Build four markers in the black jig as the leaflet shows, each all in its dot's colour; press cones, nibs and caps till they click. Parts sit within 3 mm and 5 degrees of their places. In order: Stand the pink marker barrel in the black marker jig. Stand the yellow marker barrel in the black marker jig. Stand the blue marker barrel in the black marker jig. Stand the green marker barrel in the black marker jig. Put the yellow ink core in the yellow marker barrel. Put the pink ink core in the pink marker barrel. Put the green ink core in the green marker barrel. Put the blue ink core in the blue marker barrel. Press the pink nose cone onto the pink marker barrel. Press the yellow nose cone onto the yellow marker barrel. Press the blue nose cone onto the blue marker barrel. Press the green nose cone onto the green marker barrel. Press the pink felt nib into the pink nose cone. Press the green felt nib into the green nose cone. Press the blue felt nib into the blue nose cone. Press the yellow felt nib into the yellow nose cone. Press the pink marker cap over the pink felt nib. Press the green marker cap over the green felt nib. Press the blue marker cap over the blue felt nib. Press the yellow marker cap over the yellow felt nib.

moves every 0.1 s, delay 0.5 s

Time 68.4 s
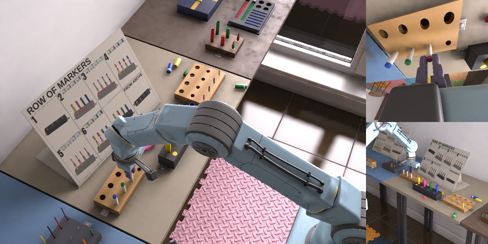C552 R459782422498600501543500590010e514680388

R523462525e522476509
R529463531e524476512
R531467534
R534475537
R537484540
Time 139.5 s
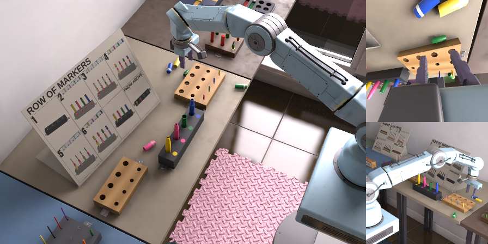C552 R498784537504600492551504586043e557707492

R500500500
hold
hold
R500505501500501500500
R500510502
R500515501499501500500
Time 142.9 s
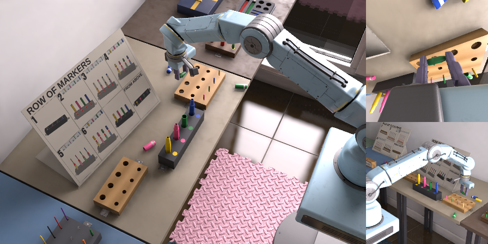C552 R493787524504600496565500576034e552701483

R493517480500505500500
R497515492500502500500
R499511497
R500505500
hold
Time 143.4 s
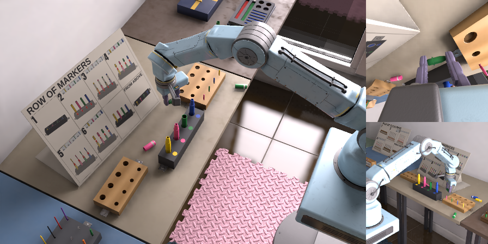C552 R484791497503600495583500556034e544697469

hold
hold
R500500500500500500510
R500500500500500500508
hold
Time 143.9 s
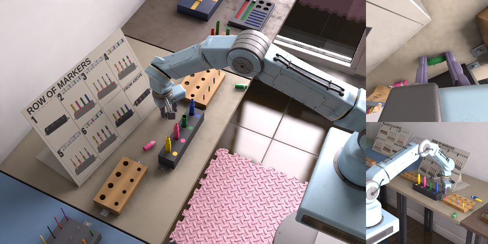C552 R482798492503600495585500552034e542700466

hold
hold
hold
R499491500
R498482499500498500500
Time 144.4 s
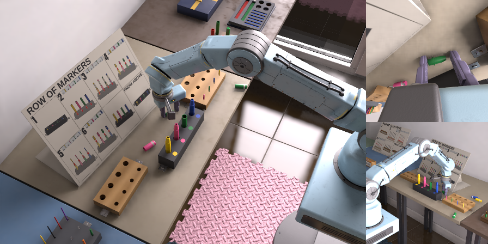C552 R482798492503600495585500552042e542700466

R500480499499485502500
R503484499499469504480
R506487501500458505500
R507487500500453505500
R507488500501451505500
R508489500502451505500
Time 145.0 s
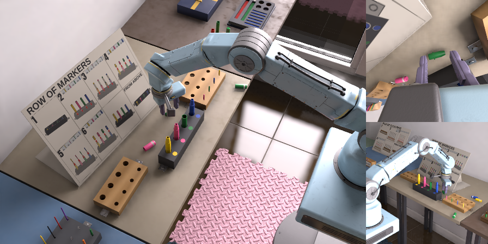C552 R482793492502600495583501555042e542698465

R509492500502452505500
R510495500502455505500
R507502500502463504500
R503508500502472503500
R501511500501485501500
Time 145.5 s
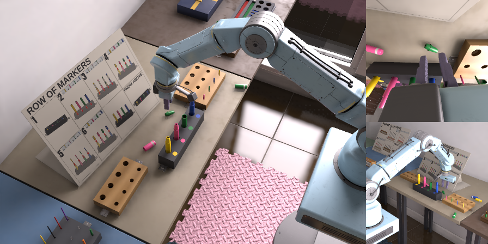C552 R485786492498600496516505599022e549689471

R500510500
R500506500500500500500
hold
hold
R500500500
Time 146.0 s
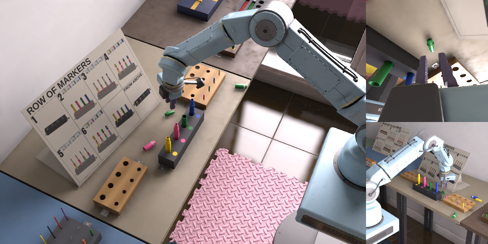C552 R489786492493600497449499586022e555686478

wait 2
R500503500499498501500
R501507501499496501500
R502513501
R501517500
R500518500
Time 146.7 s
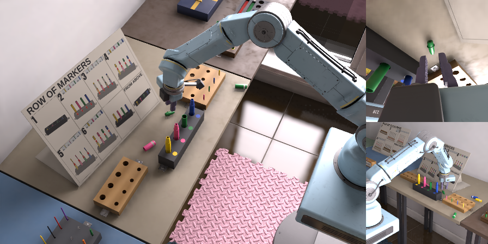C552 R489789492493600497448499586022e555687479

R499514501
R499509502
R498504502
hold
R500500500
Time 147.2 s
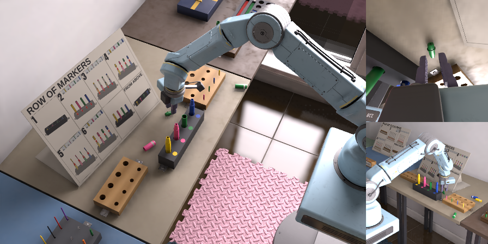C552 R489794492493600496445500584022e554691480

R500500501500500500478
hold
R500500500
hold
hold
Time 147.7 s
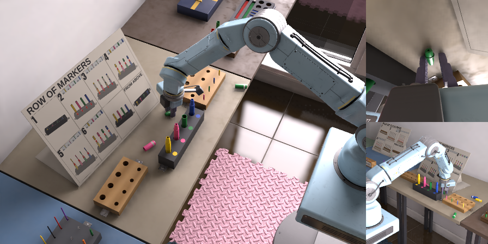C552 R488798493493600496445500584022e553694481

hold
hold
hold
R500492499498502498500
R501483498494506496500
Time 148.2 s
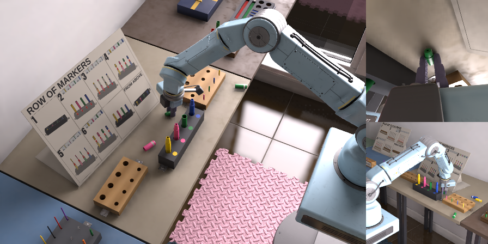C552 R488798493493600496445500584012e553694481

R502476497488513493500
R503474495481519489500
R503474493476523486500
R504475491474525484500
R504476490473526484500
R504477490473526484500
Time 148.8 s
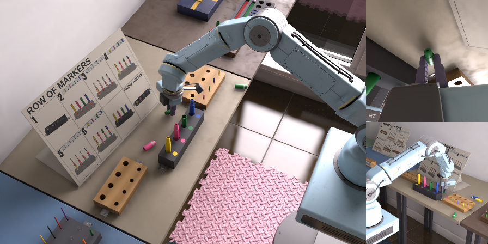C552 R489794492495600492449504586012e553693481

R503477491473526484500
R503478491473526484500
R503479491472526484500
R502479491472527484500
R502479491473527485500
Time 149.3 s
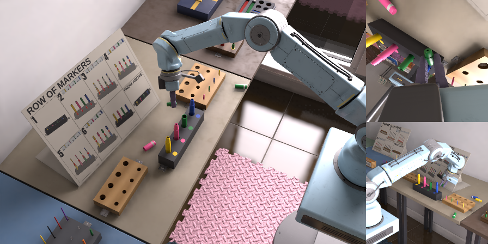C552 R491781488507587451494549587012e555700487

R502479492473527485500
R502480493473527486500
R502481493473528486500
R503481492473529487500
R503483492474530488500
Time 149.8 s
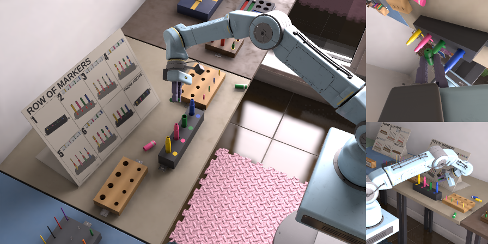C552 R492769483494551414548577543012e561705496

R505487492476530489500e527481510
R506491492477528490500
R508497492478528491500
R507503491480528492500
R507511493481529492500
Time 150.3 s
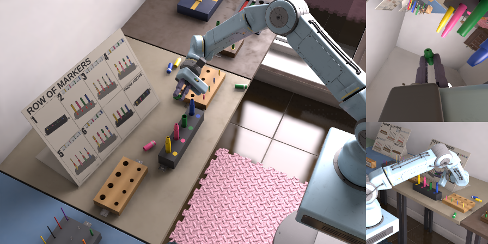C552 R493758479456512411571565473012e572697503

R505518497481530492500
R503522500484528493500
R502522502489524495500
R501519502493516497500
R500514501496508499500
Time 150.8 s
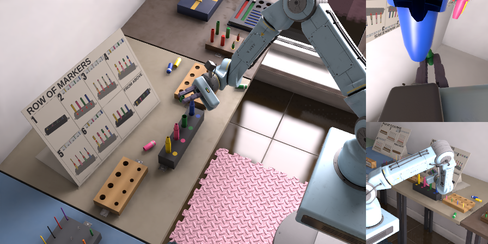C552 R496754474416491447549529418012e583690507

R500508501
hold
hold
R500500500
hold
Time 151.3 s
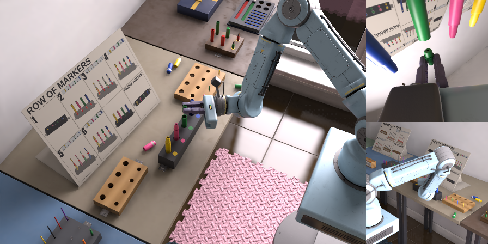C552 R498765474401493491509502400012e580699509

hold
R500503500500500499500
R500507500
R500509499
R500508500
R500507500
R500507500
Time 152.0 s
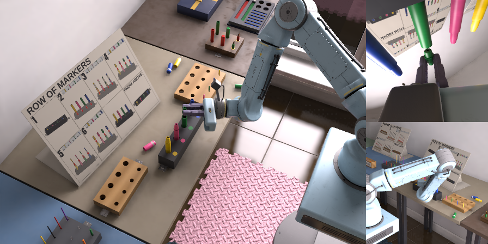C552 R498767474400493494506501400012e579701509

R499507500
R500506500
R500507500
R500509500
hold
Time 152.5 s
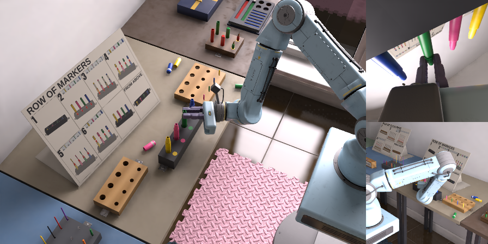C552 R498771474400494494506501400012e578705510

hold
R501505500
R501502500
hold
R501501500
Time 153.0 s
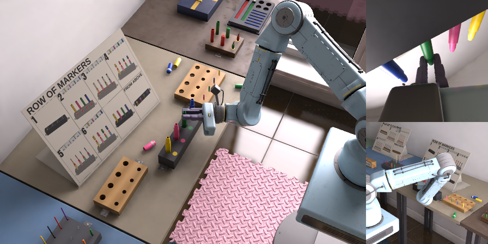C552 R498772474401492494506501400012e578707510

hold
hold
R500501500500500499510
R500501500500500499507
R500501500
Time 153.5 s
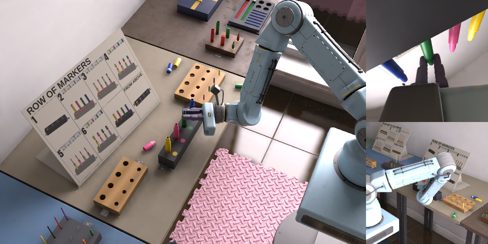C552 R498772474400493494506501400012e578707510

hold
hold
hold
R508497502
R515493503501498500500
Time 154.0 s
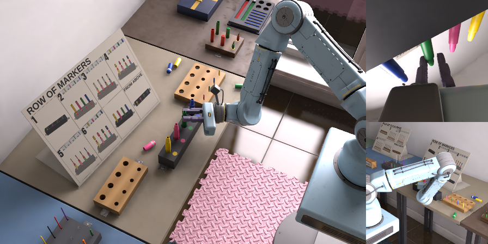C552 R498772474400494494506501400019e578706510

R516489503505491502500
R512487501510482504495
R510487502515475504500
R511490505519470504500
R510495508521468503500
R509499509522469501500
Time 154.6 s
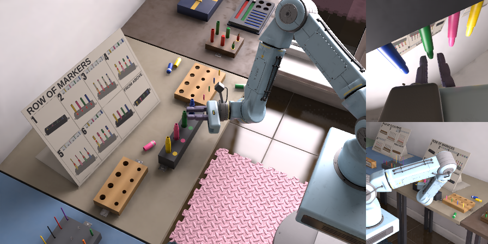C552 R502770475401494491509502400019e580704510

R508501509524470500500
R507504510525471499500
R506505511526471499500
R506506512527473499500
R506506513528474498500
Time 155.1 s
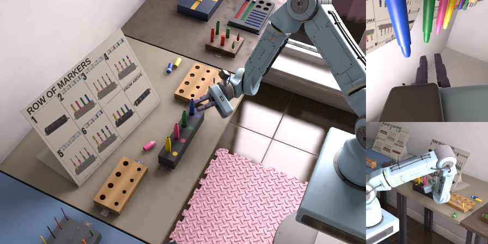C552 R508765477418499443554533423014e587694511

R505507513529474498500
R504508514530475499500
R504508515531477499500
R504507517532478499500
R503508517532478500500
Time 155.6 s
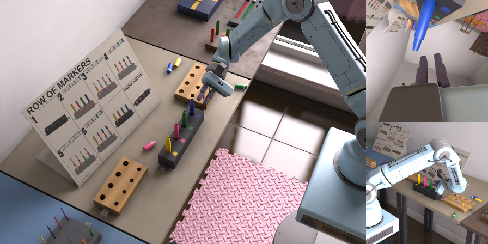C552 R512768483456535417581556481014e582687504

R503509519532479501500
R503509519532480502500
R502510519531481502500
R501511518528482502500
R500512514523485502500
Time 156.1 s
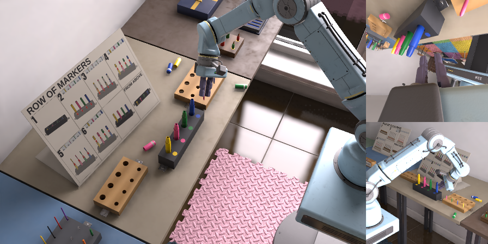C552 R515772492491579439575545548014e572679492

R500511509517490502500
R500511504510495501500
R500510501
R500507500
hold
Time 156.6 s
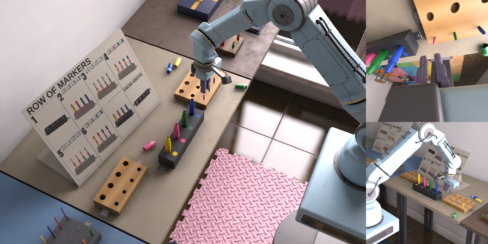C552 R516777502500599488550510586014e566671477

hold
hold
hold
R499505499500499501500
R499509499
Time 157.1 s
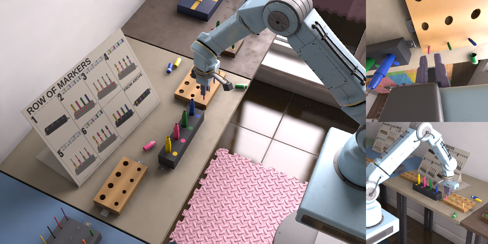C552 R516782504499600500544500590014e562671473

R500510501
R501508502
R501505502
R500503501
R500501501
hold
R500500500500500500486
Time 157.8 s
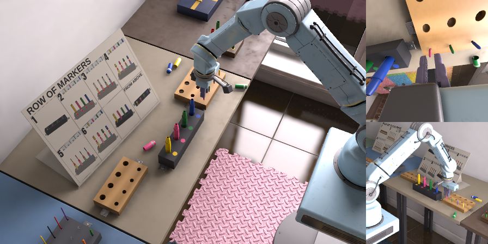C552 R515785504499600500543500590014e561673473

hold
R500500500
hold
hold
hold
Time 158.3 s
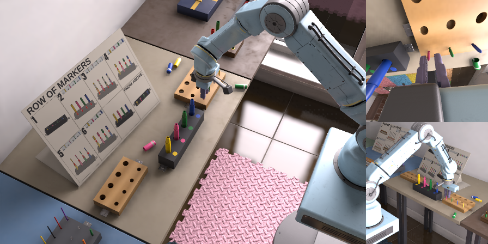C552 R516786504499600500543500590014e561674474

hold
hold
hold
hold
R500500499
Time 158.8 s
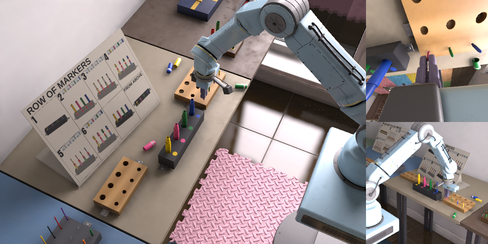C552 R516786504499600500543500590003e561674474

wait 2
R499491499
R499482499
R499473499
R499468497500499500500
R495462490500497500500
R490457481500496500500
R486459474500495500500
R483462468500495500500
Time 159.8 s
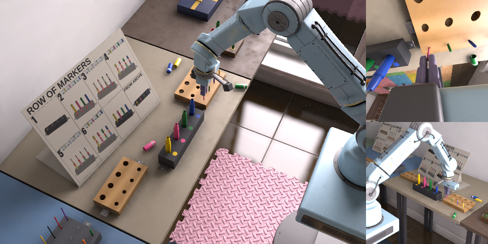C552 R516781504499600501543500590003e562671473

R480467463500494500500
R479474460500494500500
R477483457500494501500
R476491455500495501500
R477500456500495500500
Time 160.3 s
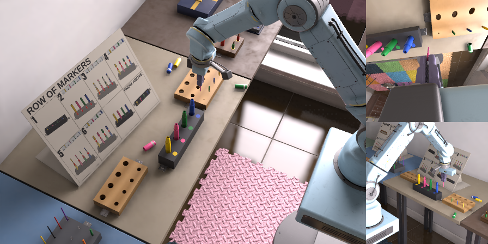C552 R511760495498600501537500593003e568660464

R479507460500496500500
R484511469500497500500
R489511479
R495510490
R499509497
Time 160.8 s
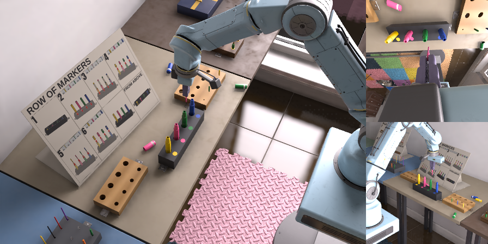C552 R499749472497600501527500596003e567655451

R500505500
hold
hold
hold
hold
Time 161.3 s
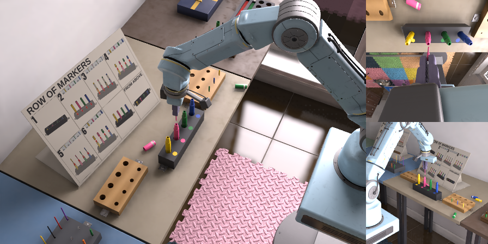C552 R493755459497600501524500597003e561659445

R500502500498500501500
R500505501496500501500
R501507501496500501500
R500509501
R500513500
R500517500
R500517500
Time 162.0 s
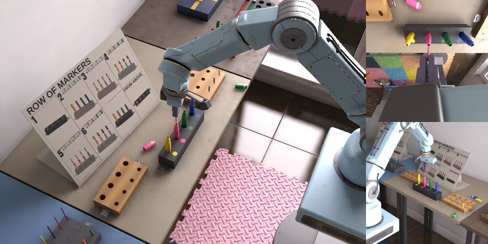C552 R493756459497600500524501597003e560659446

R501517500
R500514500
R500509500
R500506500
R500506500
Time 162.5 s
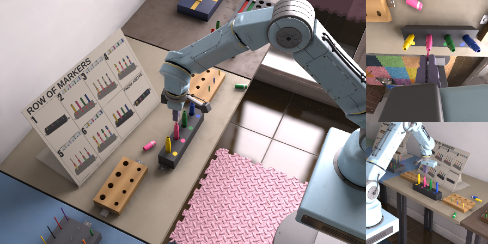C552 R493762460496600496524505597003e559662448

R500507500
R500508500
R501509500
hold
R501505500
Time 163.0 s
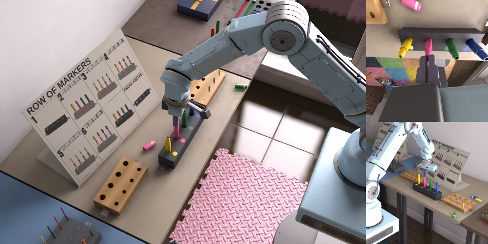C552 R493768460496600496524505597003e556665449

R500502500
hold
hold
hold
R500500500
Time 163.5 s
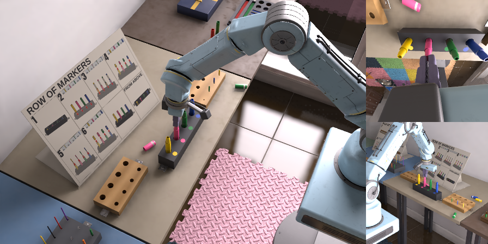C552 R493768460495600496524505597003e556665449

hold
hold
hold
R500500500500500500510
R500500500500500500507
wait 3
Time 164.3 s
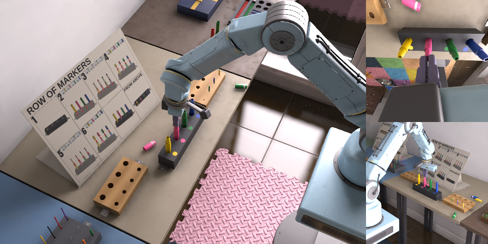C552 R493768460496600496524505597003e556665449

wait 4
R500500501
hold
hold
hold
R500495498
R501489499
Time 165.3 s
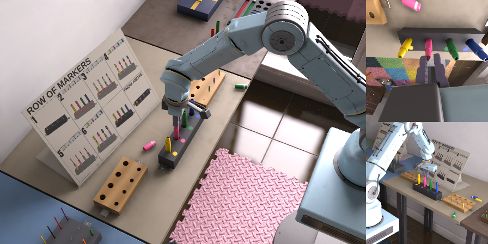C552 R493768460496600496524505597013e556665449

R504487506
R509489517500501499500
R515490530500503499500
R520491539501504500500
R524494546501505500500
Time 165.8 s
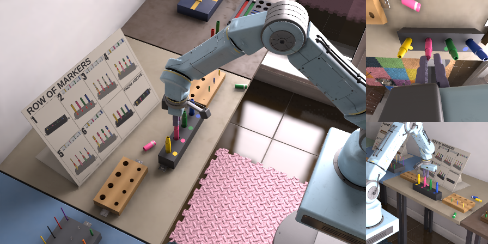C552 R493767460496600496524505597013e556664449

R524499546501505499500
R524506548501505499500
R524513547501506499500
R524521545501506499500
R522526541501505499500
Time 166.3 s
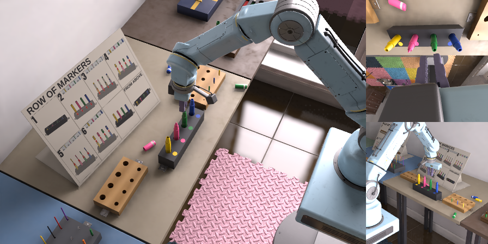C552 R499761472496600497527504596013e562660454

R520527537501505499500
R517526534501504500500
R513523527501503500500
R509519517
R504513507
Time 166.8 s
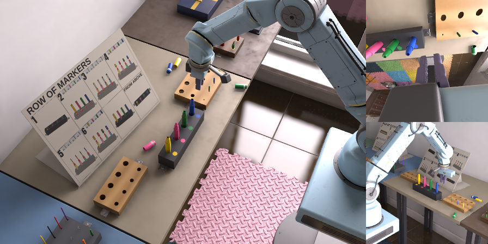C552 R512766497498600499537502593013e567662467

R502510502
R500505500
hold
hold
hold
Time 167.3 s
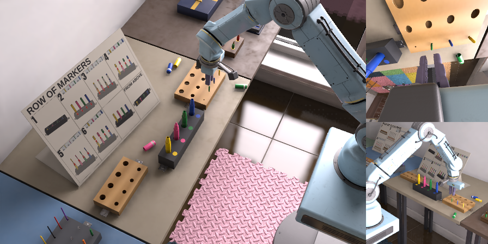C552 R520779513498600500543500590013e567670478

hold
R500505500500501500500
R500509500
R500510501
R500507502
R501505502
R501503501
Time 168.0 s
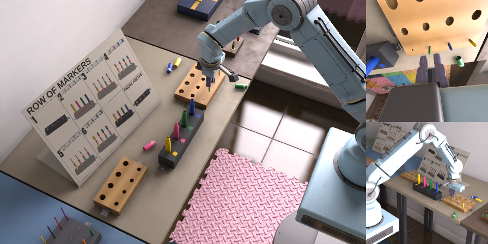C552 R520782514498600501543500590013e566672479

hold
hold
R500500501500500500487
hold
R500500500
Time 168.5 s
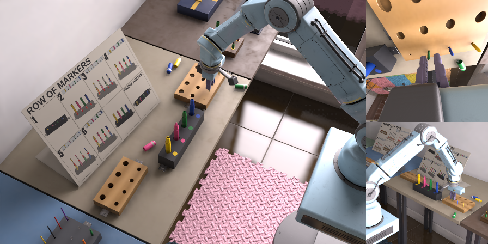C552 R521786514498600501544500590013e565675480

hold
hold
hold
hold
hold
R500491500
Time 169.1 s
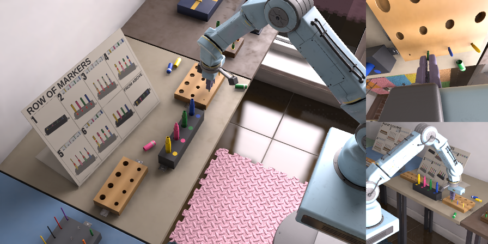C552 R521786514498600500544500590004e565675480

R499480499
R498472496
R496468492500498500500
R491463483500496500500
R486459474500495500500
R483459467500494500500
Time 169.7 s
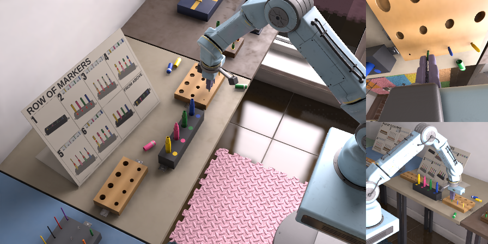C552 R521785514499600501544500590003e565674480

R481462463500494500500
R478468458500493500500
R476477455500493500500
R475488454500494500500
R476498455500495500500
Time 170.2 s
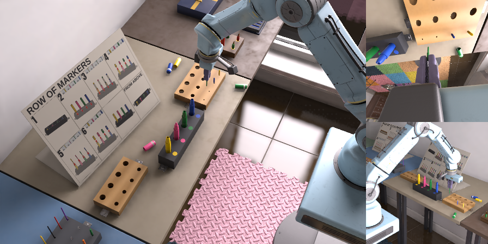C552 R517766507498600501539500592003e569663471

R481505464500496500500
R487508474
R493509487499499501500
R497510496
R500506500500500500500
